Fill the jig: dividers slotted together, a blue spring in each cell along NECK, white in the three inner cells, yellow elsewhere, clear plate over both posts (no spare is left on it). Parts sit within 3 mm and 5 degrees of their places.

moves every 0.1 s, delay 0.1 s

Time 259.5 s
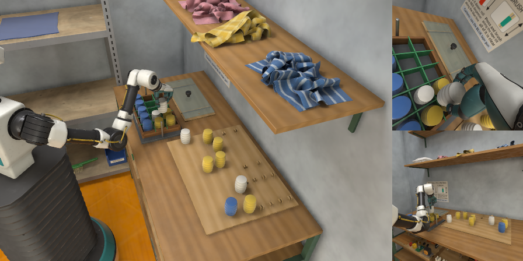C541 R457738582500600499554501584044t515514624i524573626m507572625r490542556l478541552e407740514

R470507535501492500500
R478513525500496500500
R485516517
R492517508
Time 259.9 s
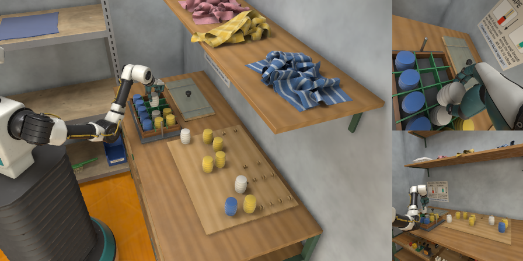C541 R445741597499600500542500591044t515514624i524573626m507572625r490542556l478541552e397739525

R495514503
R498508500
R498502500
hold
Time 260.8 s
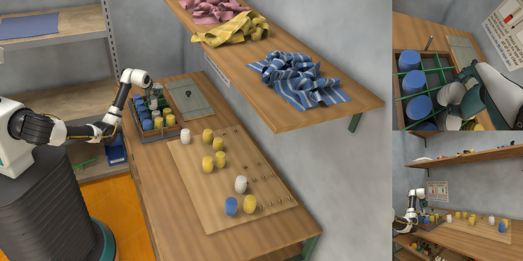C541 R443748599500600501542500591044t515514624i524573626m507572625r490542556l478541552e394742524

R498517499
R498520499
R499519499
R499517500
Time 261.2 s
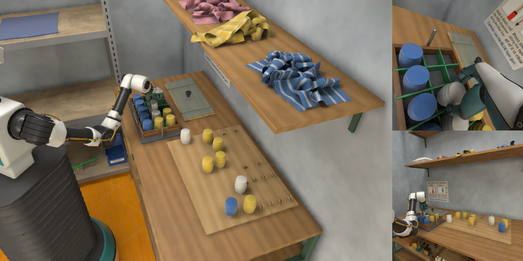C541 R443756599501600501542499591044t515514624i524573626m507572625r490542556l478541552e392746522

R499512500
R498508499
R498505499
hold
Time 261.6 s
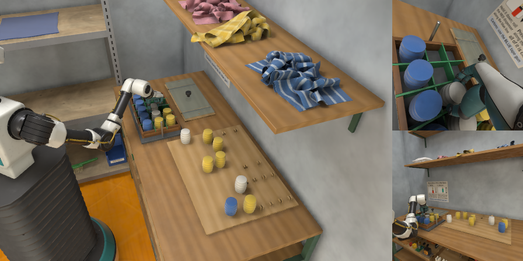C541 R443761599500600501542499591044t515514624i524573626m507572625r490542556l478541552e391748520

R499499500
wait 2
Rt501508499i499496499m500496499
Rt499500500i500499500m500499500
Rt500498500i500502500m500502500
Rt500496500i500504500m500505500
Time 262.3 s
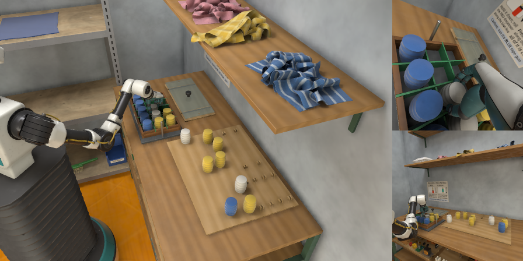C541 R443761600501600501542499591045t515513624i524574626m507572625r490542556l478541552e391749520

Rt500491500i500513500m500514500r500499502l500500502
Rt500485500i500518500m500519500r500497503l500499504
Rt500491500i500514500m500515500r500499506l500499503
Rt500497500m500507500r500499504l501498504
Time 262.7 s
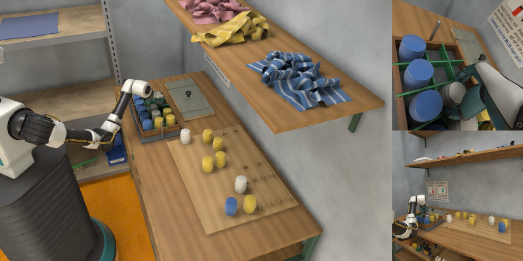C541 R443761600501600501542499591067t515504625i524586626m507585626r490541558l478541553e391749520

Rr500500503l501499503
Rr500500502l501499504
R499494499r500500502l500500502
R499485499r500500502l500500502
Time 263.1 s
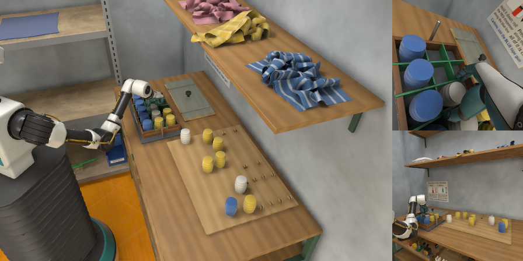C541 R443761600501600501542499591077t515501625i524592626m507592626r490540563l479539558e391749520

R500475498r500500502
R501467496r500500502
R508466486500503500500
R518468472500508500500
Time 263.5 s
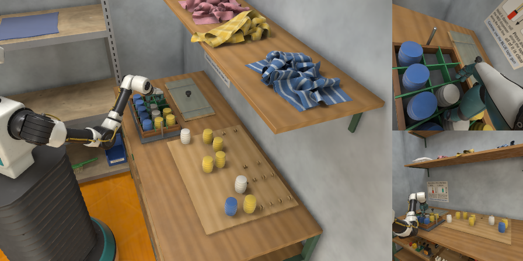C541 R443754599501600501542499591077t515501625i524592626m507592626r490540565l479539559e393746521

R526478461500513500500
R529488457500517500500
R528496458499519500500
R526499460499519500500
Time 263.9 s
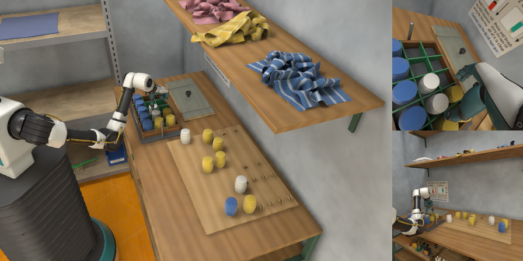C541 R453745586501600502556498583077t515501625i524592626m507592626r490540566l479539560e402745514

R525500462500519500500
R525501462500520500500
R526501462500520500500
R526501462500520500500
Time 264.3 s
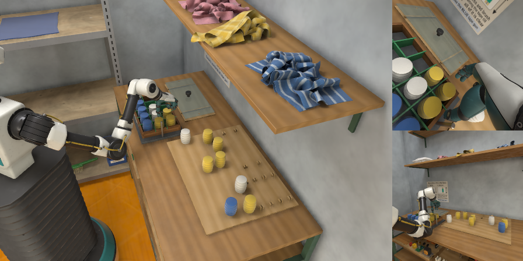C541 R463745572501600501574499568077t515501625i524592626m507592626r490540566l479539560e409747502

R526501461500520500500
R525501462499519500500
R525500462499519500500
R525500462500520500500
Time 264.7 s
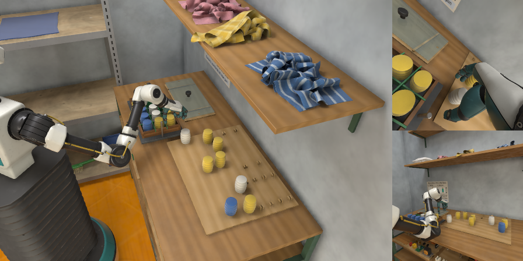C541 R475747555501600501591499542077t515501625i524592626m507592626r490540566l479539560e416745490

R525501462500520500500
R526501462500520500500
R526501462500519500500
R526500461500519500500
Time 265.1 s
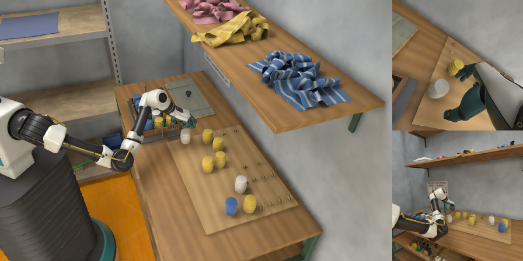C541 R486748541500600501599500516077t515501625i524592626m507592626r490540566l479539560e422741479

R525500461499520500500
R525500462499520500500
R525501462500520500500
R526500461500519499500
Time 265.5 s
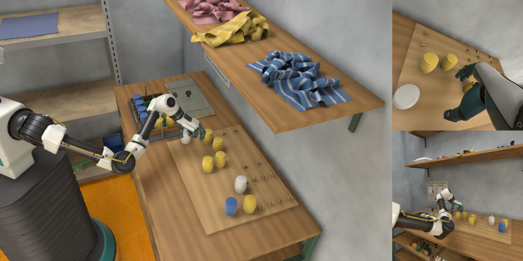C541 R498749526500600500599500488077t515501625i524592626m507592626r490540566l479539560e426735471

R525500462500518499500
R523500464500515500500
R521500468500511500500
R517500473499507500500
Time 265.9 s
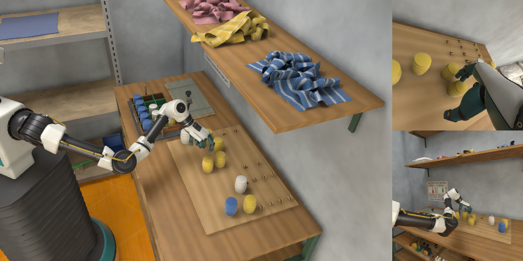C541 R508750511500600501594500465077t515501625i524592626m507592626r490540566l479539560e429730467

R513500479
R509499484500501499500
R506498489
R502498494
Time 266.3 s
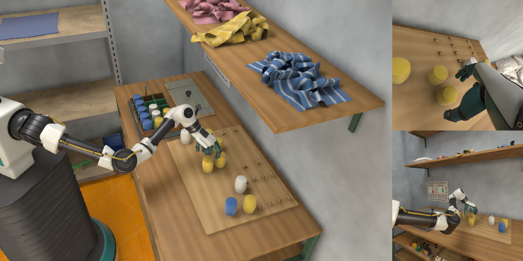C541 R515751503500600500591500459077t515501625i524592626m507592626r490540566l479539560e431726464

hold
hold
hold
hold
hold
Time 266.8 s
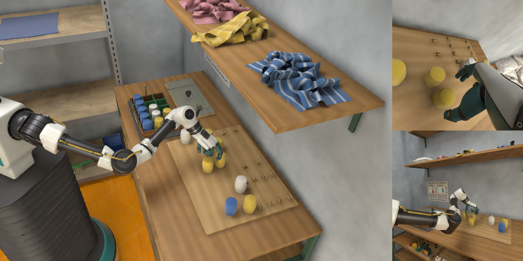C541 R516751501500600500591500459077t515501625i524592626m507592626r490540566l479539560e431725462

R497498500
hold
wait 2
R499510499t500504500i500497500m500495500
R499520498
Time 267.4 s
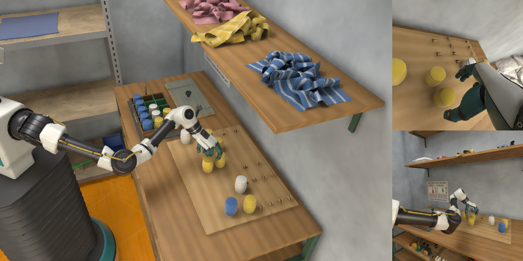C541 R516751501500600500591500459077t515501625i524592626m507592626r490540566l479539560e431725462

R499525498i500497500m500495500
R499521499500500500500t500504500i500496500m500495500
R498516500m500495500
R498511500t500504500i500497500m500495500
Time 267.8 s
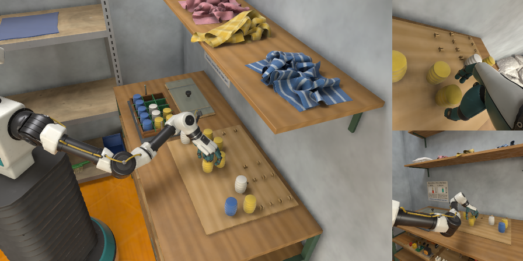C541 R516760500500600500591500459068t515505625i524589626m507586626r490540566l479539560e429729462

R498505499t500503500i500496500m500495500
Rt500504500m500495500
Ri500496500m500494500
Rt500504500i500496500m500494500
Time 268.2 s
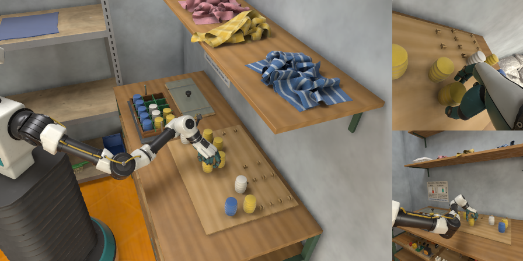C541 R516763500500600500591500459058t515509625i524584626m507580626r490540566l479539560e429730462

Rt500504500i500495500m500494500
Rt500504500i500495500m500494500
Rt500499500i500495500m500497500
Ri500494500m500500499
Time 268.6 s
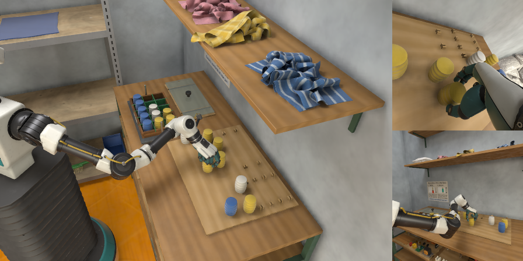C541 R516763500500600500591500459049t515512625i524579626m507574626r490540566l479539560e429730462

Ri500494500
Ri500494500
Rt500502500i500499500m500499500
Rt500508499i499497499m500497499r500500499l500500499
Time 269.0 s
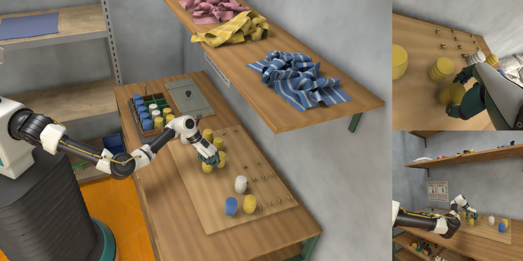C541 R516763500500600500591500459048t515510625i524573626m507574625r490540566l479539560e429730462

Rt501514499i499495499m499494499r500500497l500500497
Rt501517498i499492498m499493498l501500497
Rt501515498r500500497
Rt501516498i499490498m500492498r500500497l501501498
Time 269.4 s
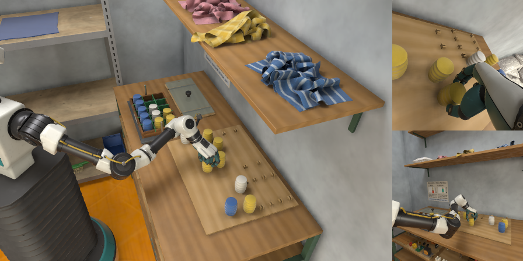C541 R516763500500600500591500459045t515513624i524573626m506572625r490540564l478539558e429730462

Rl501501498
Rr500500497l500500498
Rr500500497l500500498
hold
R498497500r500501498l500501498
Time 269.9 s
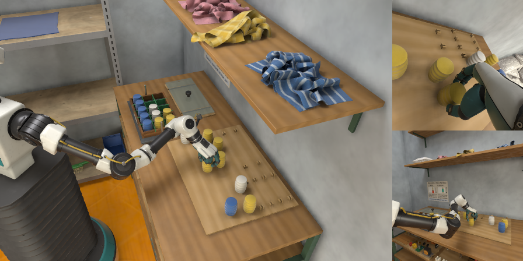C541 R516763500500600500591500459044t515513624i524572625m506571625r491540559l479540554e429730462

R498489500
R498479500
R497468502r499501499l500501499
R495462507500499500500
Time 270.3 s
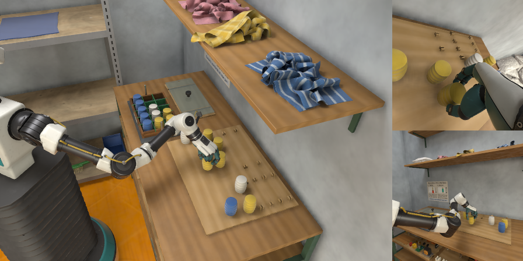C541 R516758501500600500591500459044t515513624i524572625m506571625r491541558l479541552e429729462

R488461520500495500500
R480466533500489500500r500501499l500500499
R475476542500484500500
R474485545500481500500
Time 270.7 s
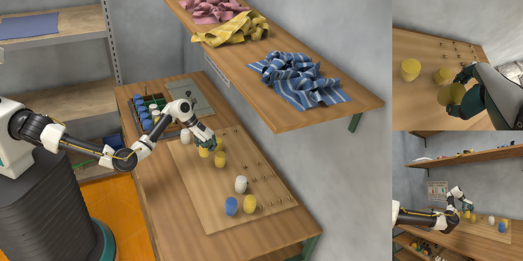C541 R511745510501600500595500468044t515513624i524572625m506571625r490542557l478542551e431727466

R475491544500480500500
R476494541500480500500
R477495540500480500500
R477495541500479500500
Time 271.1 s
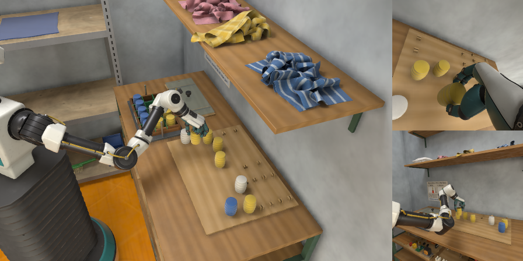C541 R501742527500600500600500495044t515513624i524572625m506571625r490542556l478541551e428732474

R477495540500479500500
R476495541500479500500
R477495540501480500500
R477495540501480500500
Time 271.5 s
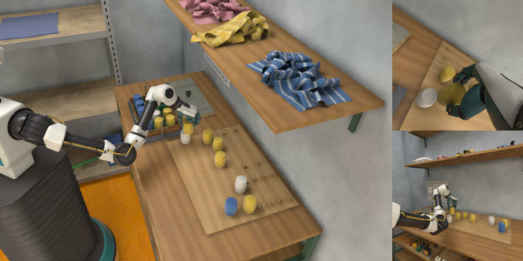C541 R492741543500600500597500523044t515513624i524572625m506571625r490542556l478541551e424736485

R477495540500480500500
R476495541500480500500
R476495540500480500500
R477495540500479500500
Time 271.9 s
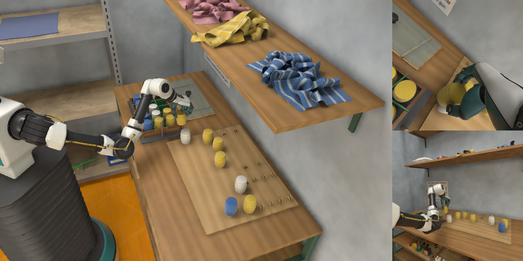C541 R483739560500600500587500549044t515513624i524572625m506571625r490542556l478541551e420738497

R477495540501479500500
R477495540501480500500
R477495539500480500500
R476495541500480500500
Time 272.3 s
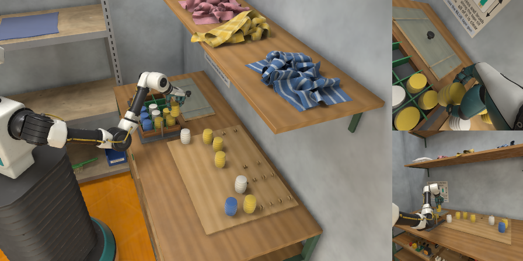C541 R474738576500600500570500572044t515513624i524572625m506571625r490542556l478541551e414737508

R475496543500480500500
R474498545501481500500
R474502544501484500500
R477507539500489500500
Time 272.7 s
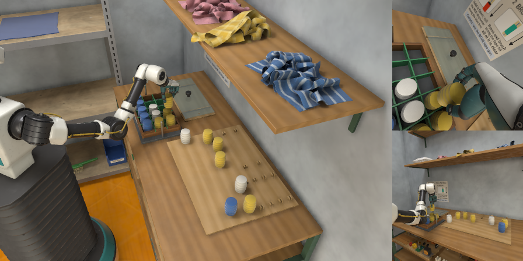C541 R464738593500600500548500588044t515513624i524572625m506571625r490542556l478541551e408732521

R482513529
R488516519
R493517510
R496514504501500500500
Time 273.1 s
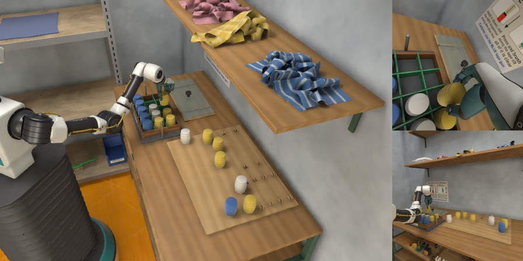C541 R458744604500600499542501591044t515513624i524572625m506571625r490542556l478541551e402730528

R498508501
hold
Rt500516498r500501499
hold
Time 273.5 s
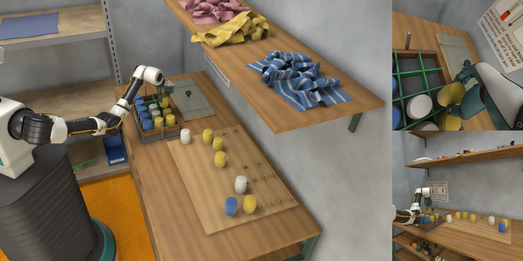C541 R457747605500600500541500591044t515513624i524572625m506571625r490542556l478541551e401731528

hold
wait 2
R499497498
hold
hold
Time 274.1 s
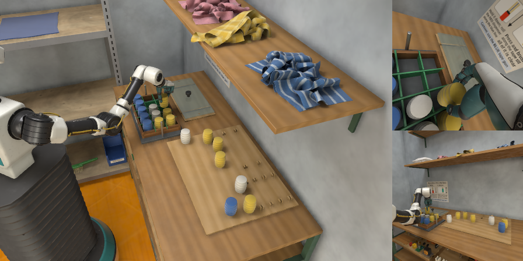C541 R457747605500600500541500591044t514513624i524572625m506571625r490543556l478541551e401731528

hold
R498503501500500499500
R498508502500500498500
R497514502
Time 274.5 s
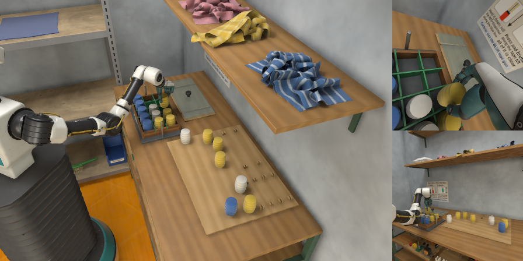C541 R457748605500600500541500591044t514513624i524572625m506571625r490543556l478541551e401732528

R498517501
R498520500
R499520499
R498518499
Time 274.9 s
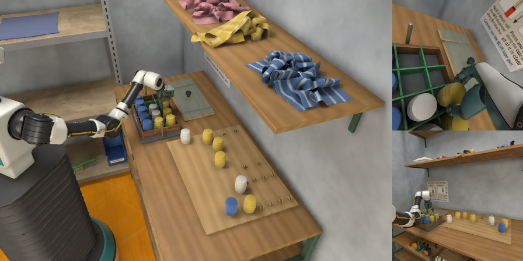C541 R457756605501600500542500591044t514513624i524572625m506571625r490543556l478541551e399735527

R498513499
R498508500
R499505500
R499502500
